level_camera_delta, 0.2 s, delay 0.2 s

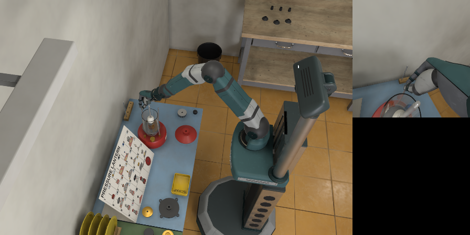R -198 1507 1151, -31 93 -20, -57 -1 82, 0, tips 15 37 125, 16 54 126, 6 44 69. Base. Camera 1763, 0 81 58, 100 0 0

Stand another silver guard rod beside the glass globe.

R500504500500500500500t500504498i500495498m500500501 B500500500
